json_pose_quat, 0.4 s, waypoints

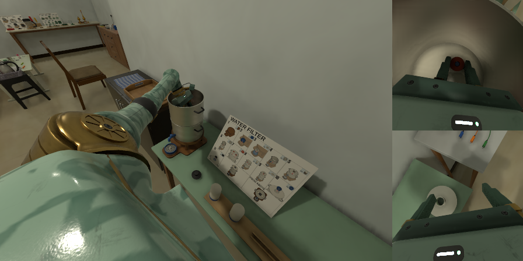R 336 -511 248, 42 -43 -80, -71 -70 1, 110. L 454 567 247, 18 -50 -85, -95 -32 -2, 33. Base. Head 52 44. Camera 93 64 731, 44 56 -70, 79 -62 0
{"right": {"position": [0.336, -0.511, 0.248], "rotation": [0.124, 0.876, -0.364, 0.291], "gripper": 0.110}, "left": {"position": [0.454, 0.567, 0.247], "rotation": [0.154, 0.779, -0.563, 0.230], "gripper": 0.033}, "base": [0.000, 0.000, 0.000], "head": [0.905, 0.776]}

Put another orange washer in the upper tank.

{"left": {"position": [0.454, 0.567, 0.245], "rotation": [0.154, 0.779, -0.563, 0.229], "gripper": 0.023}}
